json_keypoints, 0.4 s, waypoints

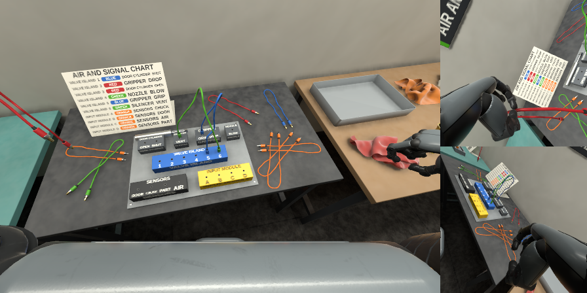R 326 -474 311, 1 -1 -100, 77 64 0, 10, tips 17 28 108, 26 65 109, 6 43 75, -13 40 66. L 446 531 500, 5 34 -94, -99 15 0, 0, tips 17 -36 108, 24 -52 110, 6 -45 64, -14 -43 56. Base. Head 0 57. Camera 120 0 715, 54 0 -84, 0 -100 0
{"right": {"points": [324.3, -473.4, 431.5, 314.1, -484.0, 311.4, 337.1, -464.8, 311.5], "thumb": [16.8, 27.6, 107.8], "index": [25.6, 64.5, 108.7], "middle": [5.6, 43.4, 75.3], "ring": [-13.1, 40.3, 66.4]}, "left": {"points": [440.0, 490.4, 613.2, 436.5, 532.3, 500.4, 456.3, 529.4, 500.4], "thumb": [17.4, -36.1, 108.1], "index": [24.3, -51.9, 109.5], "middle": [5.6, -44.9, 63.6], "ring": [-13.5, -42.5, 56.2]}, "base": [0.0, 0.0, 0.000], "head": [-0.001, 0.999]}

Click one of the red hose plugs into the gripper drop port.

{"right": {"points": [324.0, -473.5, 431.5, 314.0, -484.1, 311.4, 337.2, -464.7, 311.6], "thumb": [17.5, 28.1, 107.3], "index": [25.5, 64.4, 108.6], "middle": [5.6, 43.5, 75.4], "ring": [-13.3, 40.9, 66.2]}, "left": {"points": [439.9, 490.3, 613.4, 436.4, 532.2, 500.6, 456.2, 529.3, 500.6], "thumb": [18.6, -43.4, 104.9], "index": [23.4, -44.6, 104.9], "middle": [5.6, -45.0, 63.6], "ring": [-13.4, -42.6, 56.1]}}
